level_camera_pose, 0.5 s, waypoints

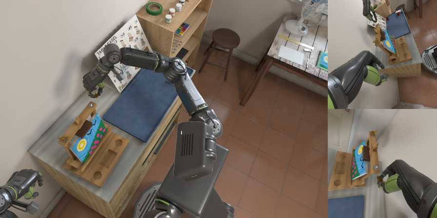R -217 926 650, -1 100 1, -83 0 -55, 2, tips 15 35 124, 16 59 125, 7 45 62, -10 43 56, -22 42 50. L -349 901 223, 3 100 -2, -14 -1 -99, 9, tips 15 -29 124, 15 -64 126, 6 -44 74, -10 -40 66, -21 -39 59. Base. Camera 1276, 8 84 54, 100 -10 0
R446732412499600501417500445002t500500500i500500500m500500500r500500500l500500500 L413725306503600498486499401009t500500500i500500500m500500500r500500500l500500500 B500500500

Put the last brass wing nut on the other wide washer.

R441726401499600502427500432000t501511497i502489496m500500501
